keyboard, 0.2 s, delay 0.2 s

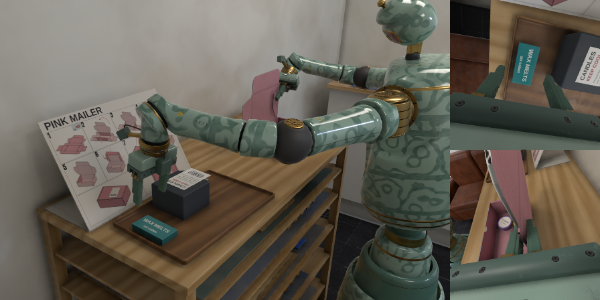R 207 439 1560, -45 50 -74, -85 0 52, 8. L -173 482 856, -14 98 12, 62 -1 79, 69. Base. Camera 606, 1 39 92, 100 -2 0

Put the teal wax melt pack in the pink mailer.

R> x8 L> d1 f12 z8
